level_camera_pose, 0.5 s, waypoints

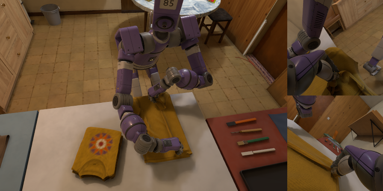R 217 861 332, 46 89 0, 87 -46 17, 0, tips 15 40 125, 22 52 126, 4 51 126, -13 47 122. L 116 852 649, 13 99 2, 97 -14 18, 0, tips 14 -39 125, 20 -51 126, 4 -50 125, -13 -47 122. Base. Camera 1695, 4 79 62, 100 -5 0
R554715333546589500587454517000t500500500i500500500m500500500r500500500 L529713412513599502597486518000t500500500i500500500m500500500r500500500 B500500500

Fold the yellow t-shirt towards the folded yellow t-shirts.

R552716333t504535483i496479490m501490495 L527715412513599502597486518000t505466483i499519491m501509495
